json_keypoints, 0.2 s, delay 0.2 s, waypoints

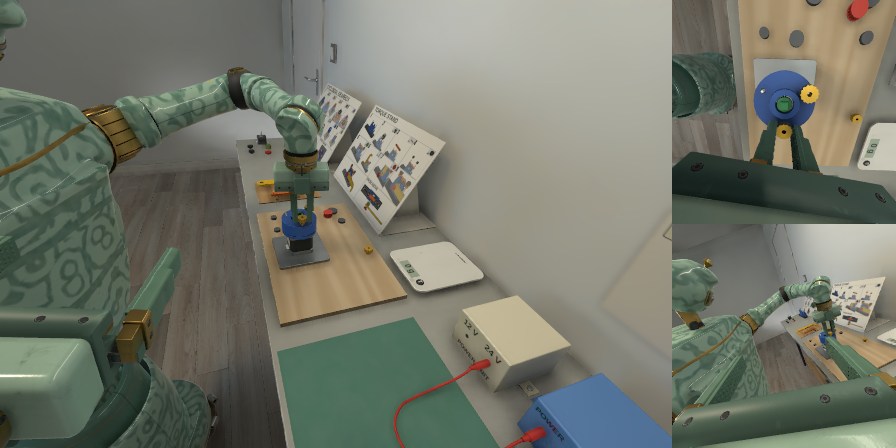R 394 -153 1156, -20 98 -8, 97 19 -13, 110. L 490 254 958, 0 0 -100, 98 22 0, 20. Camera 599 -321 1322, -5 83 -55, 100 9 5
{"right": {"points": [417.3, -269.8, 1165.1, 330.5, -164.5, 1164.3, 457.2, -140.5, 1148.0]}, "left": {"points": [489.5, 253.3, 1077.6, 509.5, 258.0, 957.7, 470.1, 249.3, 957.6]}}

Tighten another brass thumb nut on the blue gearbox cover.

{"right": {"points": [417.3, -270.3, 1165.5, 330.5, -165.0, 1164.5, 457.2, -140.9, 1148.3]}, "left": {"points": [489.0, 252.9, 1077.6, 501.2, 244.6, 957.7, 478.2, 263.0, 957.6]}}
